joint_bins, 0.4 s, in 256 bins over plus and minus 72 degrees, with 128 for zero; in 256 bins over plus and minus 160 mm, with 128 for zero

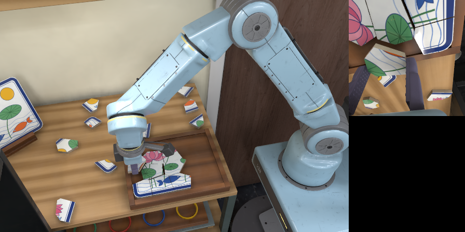R joints 18 33 21 102 -30 56 -3, 568 -27 919, 0 0 -100, 3 100 0, 54. Torso joints 469. Base. Camera 568 486 1648, -14 -67 -73, -98 21 -1

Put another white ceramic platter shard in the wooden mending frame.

123 109 121 164 142 106 167 175 128 128 128 128
